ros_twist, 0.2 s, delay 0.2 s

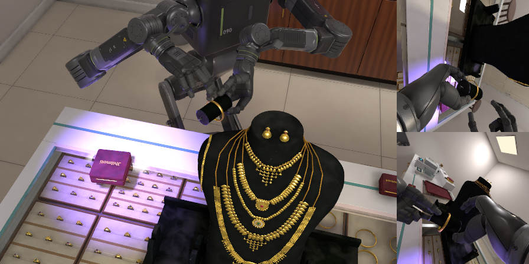R 408 -351 317, 48 13 -87, 84 22 50, 66, tips 14 6 125, 23 88 125, 6 87 125, -10 40 66, -21 39 59. L 418 -278 265, 27 -96 0, -48 -13 87, 36, tips 14 -21 124, 24 -72 125, 6 -73 125, -10 -43 56, -22 -42 51. Camera 1152 -802 1111, -58 35 -73, 51 86 1

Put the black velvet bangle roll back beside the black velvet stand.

right_twist: {linear: {x: 0.029, y: 0.011, z: -0.056}, angular: {x: -0.02, y: 0.01, z: 0.00}}
right_gripper: {position: 0.058}
right_thumb: {thumb_x: 0.003, thumb_y: 0.036, thumb_z: -0.003}
right_index: {index_x: 0.000, index_y: -0.014, index_z: 0.000}
right_middle: {middle_x: 0.000, middle_y: -0.014, middle_z: -0.002}
right_ring: {ring_x: 0.000, ring_y: 0.000, ring_z: -0.005}
right_little: {little_x: 0.000, little_y: 0.000, little_z: 0.000}
left_twist: {linear: {x: 0.000, y: 0.000, z: 0.000}, angular: {x: 0.00, y: 0.00, z: 0.00}}
left_gripper: {position: 0.021}
left_thumb: {thumb_x: 0.000, thumb_y: 0.000, thumb_z: 0.000}
left_index: {index_x: 0.000, index_y: 0.000, index_z: 0.000}
left_middle: {middle_x: 0.000, middle_y: 0.000, middle_z: 0.000}
left_ring: {ring_x: 0.000, ring_y: 0.000, ring_z: 0.000}
left_little: {little_x: 0.000, little_y: 0.000, little_z: 0.000}
